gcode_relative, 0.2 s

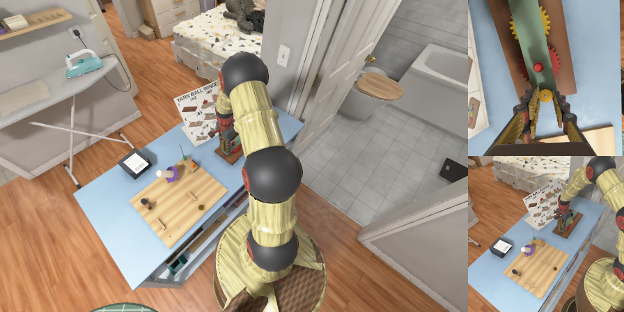R 533 -276 84, 0 1 -100, -99 10 0, 24. Base. Camera 30 140 967, 41 -38 -83, -68 -73 0

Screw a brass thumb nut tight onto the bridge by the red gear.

G91 G1 X0.0 Y0.0 Z0.0 A0.2 B0.1 C-5.1 S14.5
